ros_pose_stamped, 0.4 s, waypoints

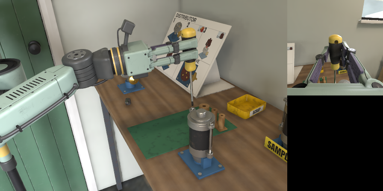R 689 -179 318, 99 -10 7, -10 -100 0, 32. Base. Camera 457 -702 497, 20 86 -47, 96 -27 -9
pose: {position: {x: 0.6892, y: -0.1794, z: 0.3180}, orientation: {x: 0.682, y: -0.033, z: 0.729, w: 0.035}}
gripper: {position: 0.0321}
base: {forward: 0.0000, left: 0.0000, turn_left: 0.000}

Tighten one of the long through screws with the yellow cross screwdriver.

pose: {position: {x: 0.6938, y: -0.1860, z: 0.3192}, orientation: {x: 0.681, y: 0.144, z: 0.703, w: -0.149}}
gripper: {position: 0.0000}
base: {forward: -0.0001, left: 0.0001, turn_left: 0.000}
